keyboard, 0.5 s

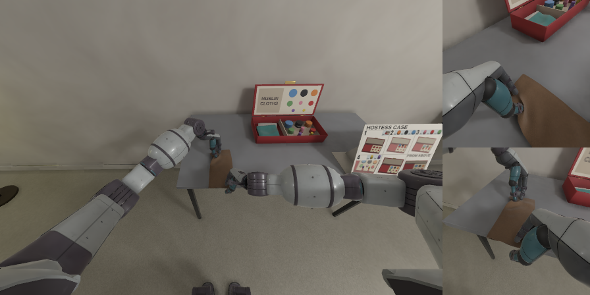R 33 711 366, -39 91 -10, 0 11 99, 13, tips 21 35 153, 23 82 155, 9 54 93. L -25 707 595, 21 90 -37, -40 -27 -87, 13, tips 21 -34 153, 23 -82 155, 9 -54 93. Base. Head 0 48. Camera 734, 0 74 67, 100 0 0

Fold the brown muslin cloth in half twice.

L> d1 r4 w5 k11 e11 j6 z2
